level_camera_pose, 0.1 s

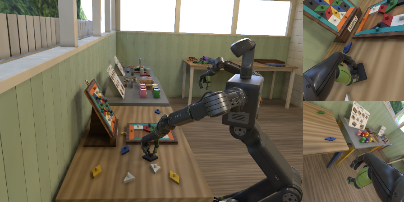R 409 440 1980, -1 100 0, -68 0 73, 31, tips 15 24 124, 24 70 125, 6 70 125, -10 40 66, -22 39 59. L 16 634 1268, 1 100 0, 82 0 -57, 19, tips 15 -30 124, 23 -65 125, 6 -63 126, -10 -40 66, -21 -39 59. Base. Camera 666, 1 27 96, 100 -3 0
R602610745499600500432500573031t500500500i500500500m500500500r500500500l500500500 L504659567501600500582500443019t500500500i500500500m500500500r500500500l500500500 B500500500

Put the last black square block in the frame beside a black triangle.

Rm501500500 L504659567501600500582500443011t500496500i500504500m500506500l501500499
